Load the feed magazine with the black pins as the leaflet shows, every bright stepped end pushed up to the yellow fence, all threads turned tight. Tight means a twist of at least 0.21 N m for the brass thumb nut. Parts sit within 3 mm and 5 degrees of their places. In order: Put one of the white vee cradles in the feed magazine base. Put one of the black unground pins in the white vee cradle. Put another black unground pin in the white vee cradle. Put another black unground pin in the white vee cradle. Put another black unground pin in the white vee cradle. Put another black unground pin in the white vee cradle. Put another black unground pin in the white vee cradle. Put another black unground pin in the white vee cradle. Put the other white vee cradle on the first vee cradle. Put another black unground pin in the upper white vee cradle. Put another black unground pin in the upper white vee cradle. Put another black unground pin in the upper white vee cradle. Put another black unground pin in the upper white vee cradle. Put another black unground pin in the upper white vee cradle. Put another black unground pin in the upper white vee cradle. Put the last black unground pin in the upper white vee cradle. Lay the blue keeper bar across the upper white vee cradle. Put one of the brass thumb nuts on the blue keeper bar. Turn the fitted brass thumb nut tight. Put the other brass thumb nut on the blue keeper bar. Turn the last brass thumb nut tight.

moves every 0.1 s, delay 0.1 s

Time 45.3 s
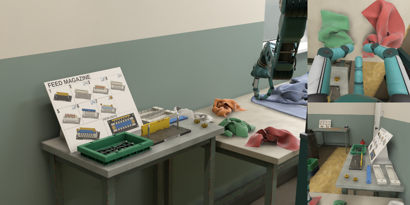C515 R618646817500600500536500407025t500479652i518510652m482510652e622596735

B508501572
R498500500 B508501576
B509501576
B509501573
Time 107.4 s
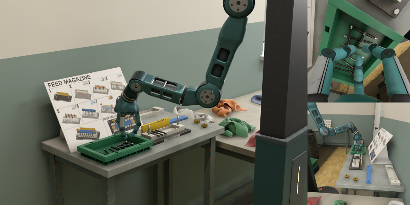C515 R468659714497600503568504427017t500483652i515508652m486508652e546609685

hold
hold
hold
R500503501t500502499i498499499m502499499
R500507501t500505498i493496497m507496497
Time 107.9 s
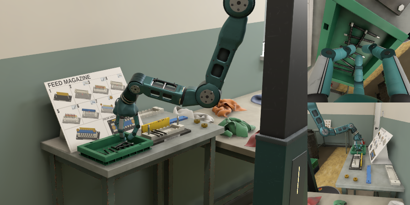C515 R467660714497600503568505427017t500483652i515508652m486508652e546609685

R500511500t500501499i498499499m502499499
R500514500t500503499i496498498m504498498
R501514500t500498502i503502502m497502502
R501511500t500501500i499500500m501500500
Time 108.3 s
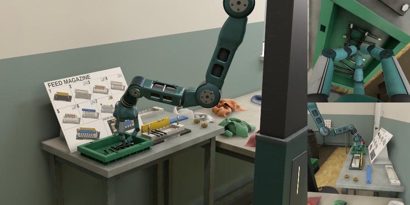C515 R467664714497600503568504427009t500486651i511506651m489506651e546609685

R500508500500501500500t500498501i503502502m497502502
R500506500
R499504500i502501501
hold
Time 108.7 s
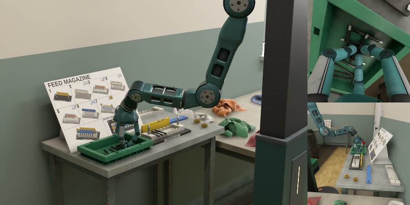C515 R467668714497600503567504426012t500485652i513507652m488507652e546609685

hold
hold
Rm501500500
Rt500503499i496498498m505497498
